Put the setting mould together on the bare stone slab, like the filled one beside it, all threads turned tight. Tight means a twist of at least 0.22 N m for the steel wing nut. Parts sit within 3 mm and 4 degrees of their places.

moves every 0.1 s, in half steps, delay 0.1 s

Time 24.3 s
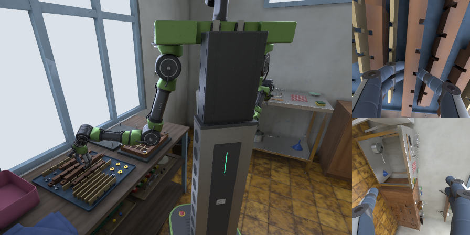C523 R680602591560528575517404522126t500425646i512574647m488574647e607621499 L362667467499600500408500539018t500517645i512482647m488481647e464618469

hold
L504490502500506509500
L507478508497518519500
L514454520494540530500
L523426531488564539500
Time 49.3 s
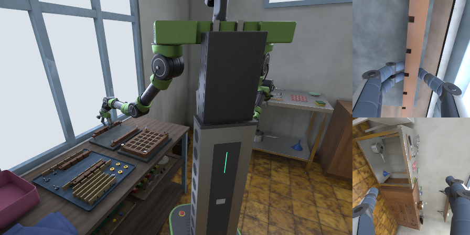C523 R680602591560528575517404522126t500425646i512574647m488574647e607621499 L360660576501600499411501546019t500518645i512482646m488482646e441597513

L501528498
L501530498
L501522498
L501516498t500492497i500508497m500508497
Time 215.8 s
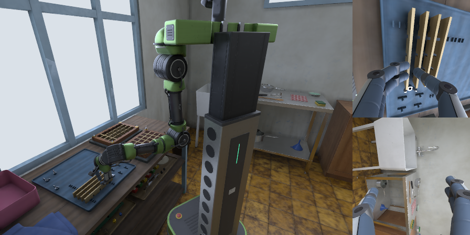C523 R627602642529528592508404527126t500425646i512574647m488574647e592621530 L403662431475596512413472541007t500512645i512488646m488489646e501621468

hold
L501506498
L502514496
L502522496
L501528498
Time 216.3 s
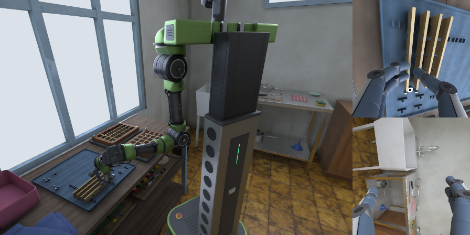C523 R627602642529528592508404527126t500425646i512574647m488574647e592621530 L403664430475596512413472542007t500512645i512488646m488489646e501621468

L501522498
hold
L504504497
L508500497
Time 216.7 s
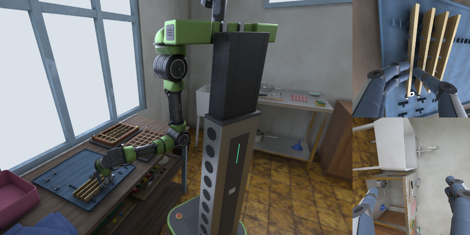C523 R627602642529528592508404527126t500425646i512574647m488574647e592621530 L403667430475596512413472542007t500512645i512488646m488489646e501621468

L511500496
L512500495
hold
hold
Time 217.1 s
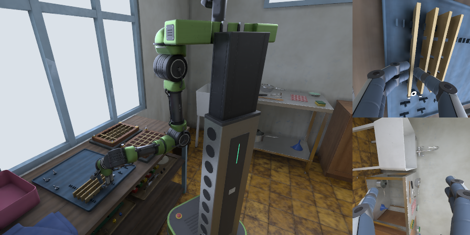C523 R627602642529528592508404527126t500425646i512574647m488574647e592621530 L405667430475596512413472541007t500512645i512488646m488489646e502621469

L499504497
L498508499
L496510500
L497512501
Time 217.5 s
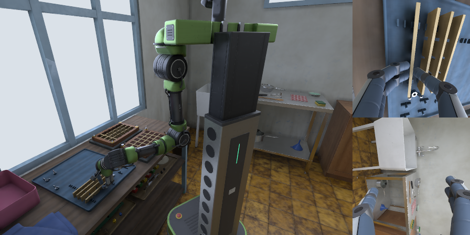C523 R627602642529528592508404527126t500425646i512574647m488574647e592621530 L404668430475596512413472541007t500512645i512488646m488489646e502621468

L496512500
L497512501
hold
hold
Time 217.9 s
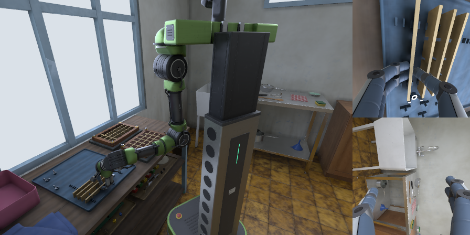C523 R627602642529528592508404527126t500425646i512574647m488574647e592621530 L404670430475596512413472542007t500512645i512488646m488489646e502621468

hold
Lt500496500i500504500m500504500
Li500505500
Lt500496500m500505500
Lt500499499i500501499m500501499
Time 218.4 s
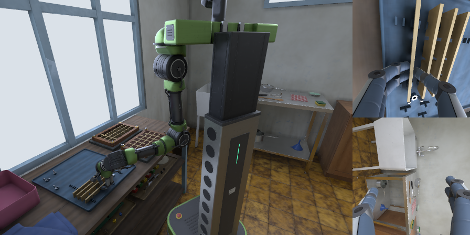C523 R627602642529528592508404527126t500425646i512574647m488574647e592621530 L404670430475596512413472542003t500511646i512490647m488490647e502621468

Lt500494497i500504498m500504498
Lt500490495i500507496m500507496
Lt500490495
L499494497i500508497m500508497
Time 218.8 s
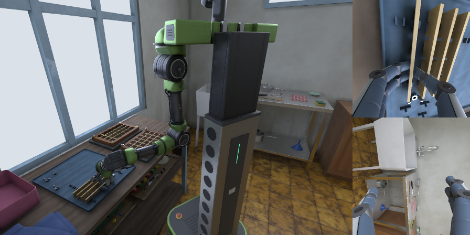C523 R627602642529528592508404527126t500425646i512574647m488574647e592621530 L404670430475596512413472541002t500510645i512491646m488491646e502621468

L499490497
L499486497
L501486498
hold
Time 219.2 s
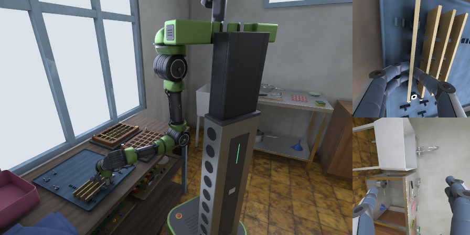C523 R627602642529528592508404527126t500425646i512574647m488574647e592621530 L404669430475596512413472541001t500509644i512491646m488491646e502621468

L501494498
hold
hold
hold
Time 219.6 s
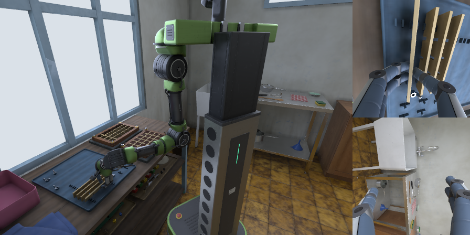C523 R627602642529528592508404527126t500425646i512574647m488574647e592621530 L404668430475596512413472541001t500509644i512491646m488491646e502621468

L500488500
L499472506500502500500
L496442527501510498500
L490418551501520498500
L482406587499534497500
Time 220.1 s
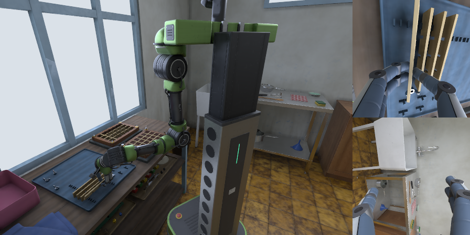C523 R627602642529528592508404526126t500425646i512574647m488574647e592621530 L403662432475596512414473544001t500509644i512491646m488491646e502621467

L477414620497546496500
L471438650497558496500
L468464669497566496500
L465484679495570496500
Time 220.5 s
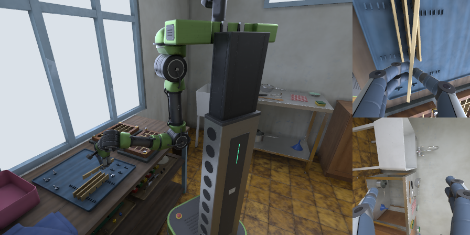C523 R627602642529528592508404526126t500425646i512574647m488574647e592621530 L399649453481597516429475565001t500509644i512491646m488491646e498622463

L465494684495570496500
L465498685497570496500
L465498685496570498500
L466498686496572498500
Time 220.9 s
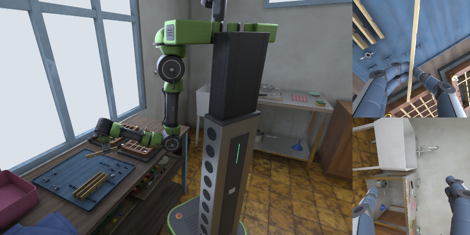C523 R626602642529528592508404527126t500425646i512574647m488574647e592621530 L393648483491598518459480589001t500509644i512491646m488491646e486622461

L465498688496572500500
L465500688496572500500
L466502686496570500500t500492497i500509496
L465512684496570500500
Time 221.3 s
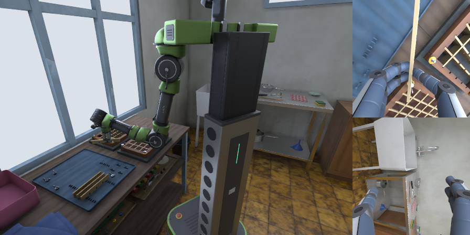C523 R626602642529528592508404527126t500425646i512574647m488574647e592621530 L387648514499599516498484599001t500509644i512491646m488491646e466618468

L467522680497568501500
L472534662496560503500
L477540638498552504500
L485538599499538502500
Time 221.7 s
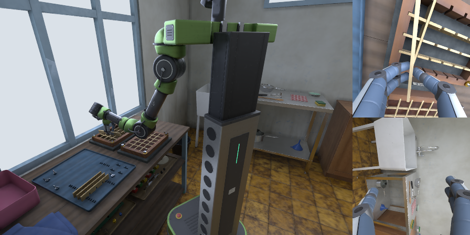C523 R626602642529528592508404527126t500425646i512574647m488574647e592621530 L381652542504599513534487593001t500509645i512491646m488491646e449608483

L491528563499524502500
L496514531502512501500
hold
L499500502502502501500
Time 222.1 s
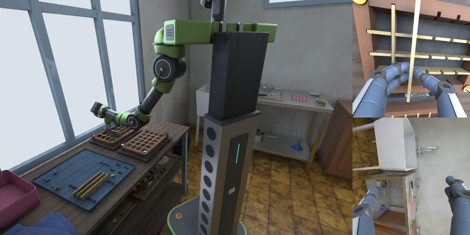C523 R626602642529528592508404527126t500425646i512574647m488574647e592621530 L380657553505599511547488588001t500510645i512491646m488491646e444604488

hold
hold
hold
L501500498503498499500
L499504497
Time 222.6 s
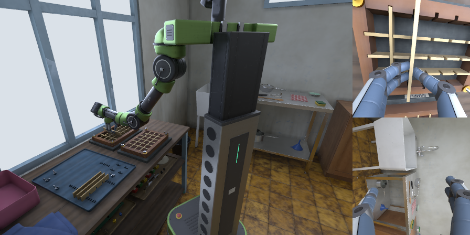C523 R626602642529528592508404527126t500425646i512574647m488574647e592621530 L379657553505599512547487587001t500509645i512491646m488491646e444604488

L499508497504498500500
L499508497504500502500
L500508496502504501500
L501506494
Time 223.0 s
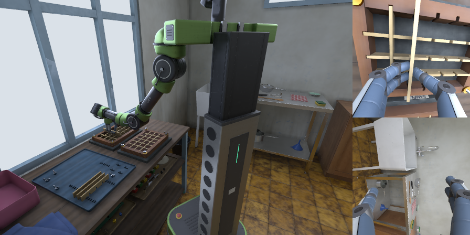C523 R626602642529528592508404526126t500425646i512574647m488574647e592621530 L379659553505599514547486587001t500509645i512491646m488491646e444604488

L502504492499504502500
L505502494496500503500
L506502496491496505500
L504502500486494506500
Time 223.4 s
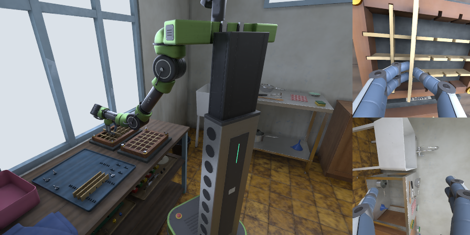C523 R626602642529528592508404527126t500425646i512574647m488574647e592621530 L379660552504599513548487587001t500510645i512491646m488492646e444604488

L505502504479494510500
L503504508474498512500
L505508509473500514500
L505510509476502513500
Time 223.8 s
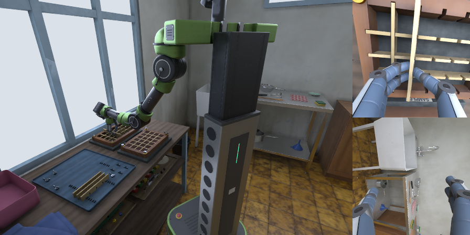C523 R627602642529528592508404526126t500425646i512574647m488574647e592621530 L380660553499600501546500589001t500510645i512491646m488491646e446604491

hold
L501502503491500505500
hold
L501498498t500492497m500509496
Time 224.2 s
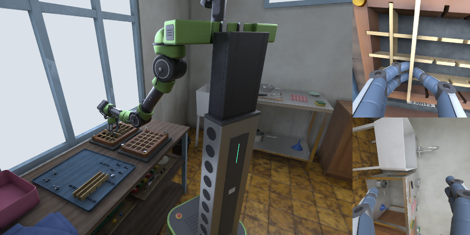C523 R626602642529528592508404527126t500425646i512574647m488574647e592621530 L380662554494599492546510588001t500510645i512491646m488491646e446603493

hold
hold
hold
hold
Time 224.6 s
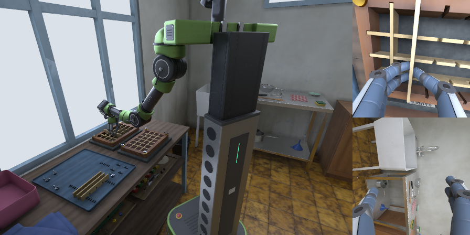C523 R626602642529528592508404527126t500425646i512574647m488574647e592621530 L380662554494599491546510588001t500510645i512491646m488491646e446603493

L503498499
hold
hold
L502496496503500499500
L500496496505500498500
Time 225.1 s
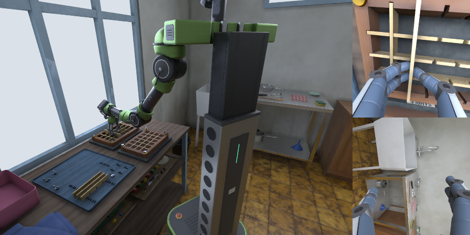C523 R626602642529528592508404527126t500425646i512574647m488574647e592621530 L380662554494599492546510588001t500510645i512491646m488491646e446603493

L500500496
Lt500494498i500506498m500506498
L501502498t500498499i500502499m500502499
Lt500501500i500499500m500499500
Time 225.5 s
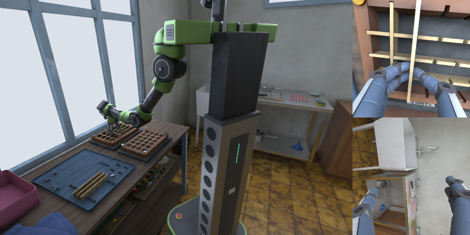C523 R627602642529528592508404526126t500425646i512574647m488574647e592621530 L380662553495600494546508588002t500510645i512491646m488491646e446604493

Lt500502500i500498500m500498500
Lt500503500i500497500m500497500
Li500497500m500497500
hold
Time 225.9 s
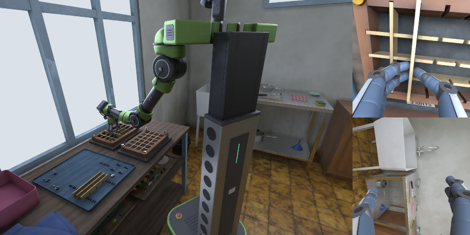C523 R626602642529528592508404527126t500425646i512574647m488574647e592621530 L380662553495600494546508588008t500513645i512488646m488488647e446603493

Lt500501500i500498500m500498500
Lt500501500
Lt500501500i500499500m500499500
Lt500501500i500499500m500499500
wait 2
L502488496
L502474492500498500500t500498500i500502500m500502500
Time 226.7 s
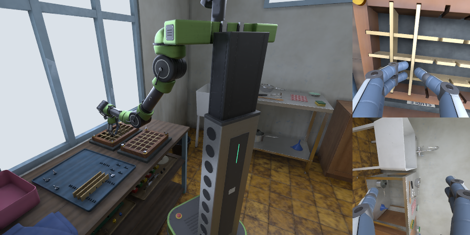C523 R626602642529528592508404527126t500425646i512574647m488574647e592621530 L380662553495600494546508588012t500515645i512486646m488486647e446604493

L504458473503492499500t500497499i500502499m500503499
L507448450504482497500t500498500i500502500m500502500
L512456412506468496500t500498499i500502499m500502499
L515470378509454495500t500500501i500501501m500500501
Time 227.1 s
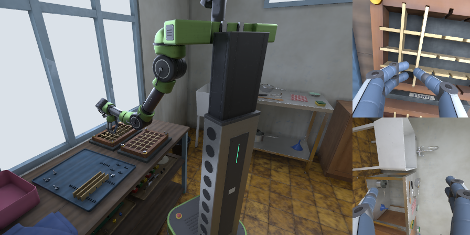C523 R626602642529528592508404527126t500425646i512574647m488574647e592621530 L381654547496600495538506592007t500513645i512488646m488488646e449607488

L521486348513442495500t500498499i500502499m500502499
L524494329515436496500t500494498i500504499m500505499
L527498319514432498500t500500501i500500501m500500501
L527500317514430498500t500502501i500499501m500499501
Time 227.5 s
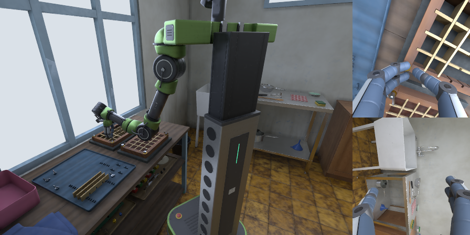C523 R626602642529528592508404526126t500425646i512574647m488574647e592621530 L384653520499600503505497600001t500509644i512490646m488491646e463617472

L527500317513430500500
L527500317514430503500
L527500317513430504500
L527500317513430506500
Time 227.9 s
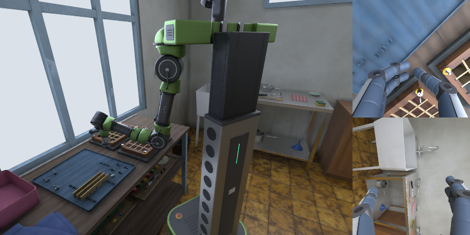C523 R627602642529528592508404526126t500425646i512574647m488574647e592621530 L389653490495599511465488593007t500513645i512489647m488489647e481621462

L527502317513430506500
L527504317512430508500
L527516319511432510500
L526528325508434511500
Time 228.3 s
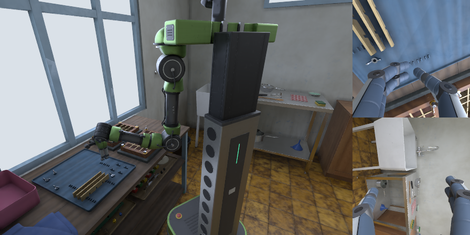C523 R627602642529528592508404527126t500425646i512574647m488574647e592621530 L393653460486598515432479571007t500513645i512489647m488489647e494622462

L521540343506440510500
L519546367505448509500
L514540404502462505500
L509530437500476504500
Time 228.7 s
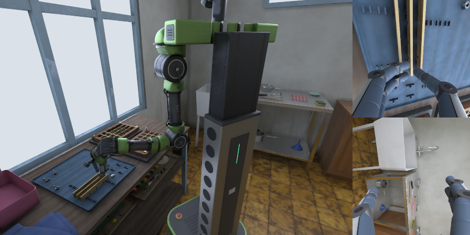C523 R627602642529528592508404527126t500425646i512574647m488574647e592621530 L397660437476596514415473546007t500513645i512489647m488489647e499622465

L503518466
hold
hold
hold
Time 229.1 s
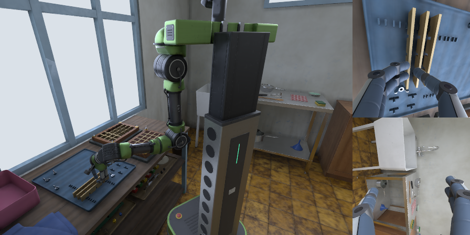C523 R627602642529528592508404527126t500425646i512574647m488574647e592621530 L397662433475596512413472541007t500513645i512489647m488489647e499622465

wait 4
L500500500
hold
hold
hold
L501506498
L499514497
L501524498
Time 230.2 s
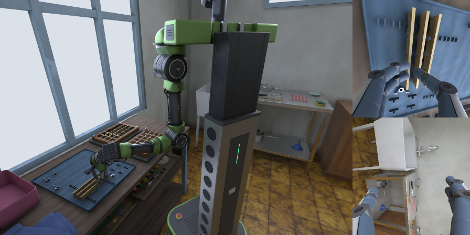C523 R627602642529528592508404527126t500425646i512574647m488574647e592621530 L397663433475596512413472542007t500513645i512489647m488489647e499622465

L500528500
L500524500
L501512498
L504504497
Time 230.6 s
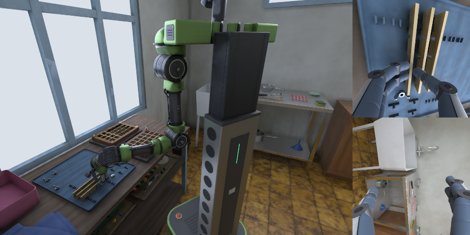C523 R627602642529528592508404527126t500425646i512574647m488574647e592621530 L397667434475596512413472542007t500513645i512489647m488489647e499622465

L507500495
L510500494
L512500495
hold
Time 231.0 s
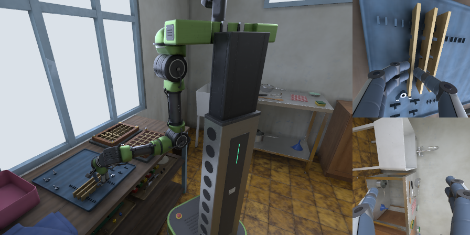C523 R627602642529528592508404527126t500425646i512574647m488574647e592621530 L398667433475596512413472541007t500513645i512489647m488489647e500622466

hold
L499504497
L498508499
L496510498
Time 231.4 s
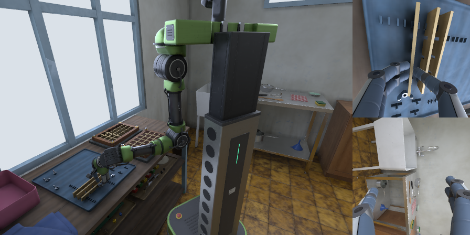C523 R627602642529528592508404527126t500425646i512574647m488574647e592621530 L398668433475596512413472541007t500513645i512489647m488489647e500622466

L497512501
L497512501
L497512501
hold
